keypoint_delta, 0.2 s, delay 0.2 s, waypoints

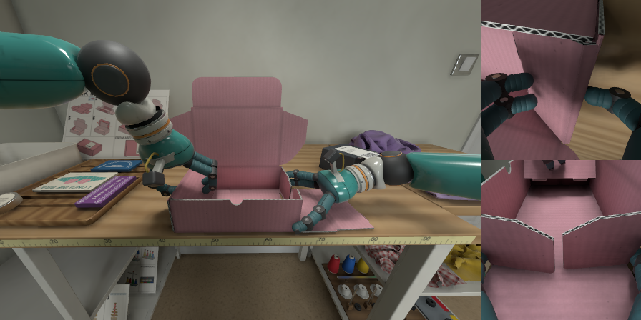R 101 220 307, -95 33 -1, -2 -4 100, 126, tips 0 -83 140, 12 81 140, -12 79 143. L -105 193 300, 20 92 33, -98 22 0, 47, tips 0 31 129, 12 -34 132, -12 -31 131. Base. Head 0 22. Camera 242, 0 37 93, 100 0 0

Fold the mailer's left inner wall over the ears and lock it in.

R499503500499496499500504499t500507504i500498501m500491504 L503509499494497502478507502t500494500i500501500m500505500 B500500500 E501500
